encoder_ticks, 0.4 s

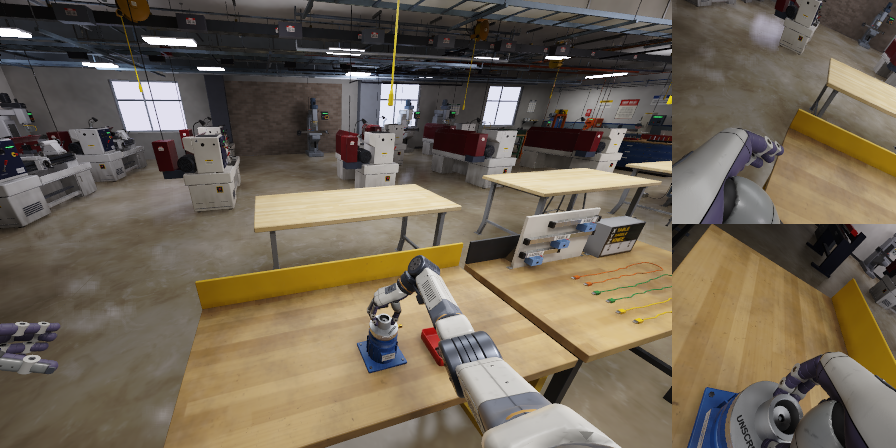R joints 41 41 10 39 58 -88 -85, 567 -555 1011, 0 0 -100, 66 75 0, 36, tips 15 20 124, 24 72 125, 6 71 125, -10 43 56, -22 41 51. L joints 43 18 -3 107 48 -92 60, 612 144 1314, 9 -81 -58, -97 -20 14, 96, tips 15 12 123, 21 -106 124, 4 -106 125, -13 -107 122, -28 -104 102. Torso joints 897. Base. Camera 126 -53 1643, 75 -53 -40, -57 -82 0
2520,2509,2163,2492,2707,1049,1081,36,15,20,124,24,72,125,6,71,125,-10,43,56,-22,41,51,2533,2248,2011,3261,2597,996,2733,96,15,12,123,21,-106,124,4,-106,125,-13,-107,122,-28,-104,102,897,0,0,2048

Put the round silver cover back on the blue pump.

2351,2474,2250,2744,2636,1168,1448,21,17,42,119,23,59,123,5,63,123,-10,44,56,-21,41,51,2533,2248,2012,3261,2598,996,2733,96,15,12,123,21,-106,124,4,-106,125,-13,-107,122,-28,-104,102,897,0,0,2048
